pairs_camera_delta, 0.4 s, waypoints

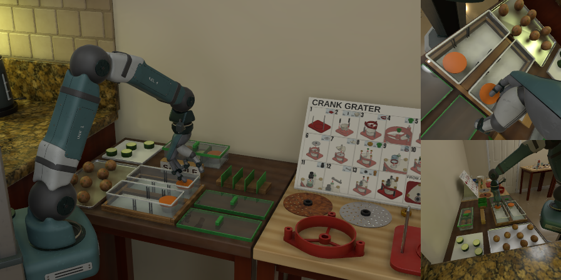R -58 105 1655, 56 82 9, -74 45 50, 37, tips 15 10 124, 15 81 125, 6 44 74. Base. Camera 797, -1 -93 -38

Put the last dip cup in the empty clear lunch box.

position x=+0 y=-8 z=-3 rotation rx=+0.1 ry=+0.1 rz=+0.0 grip=+3 thumb thumb_x=+0 thumb_y=+0 thumb_z=+0 index index_x=-1 index_y=+6 index_z=+0 middle middle_x=+0 middle_y=+0 middle_z=+0 | base forward=+0 left=+0 turn_left=+0.0
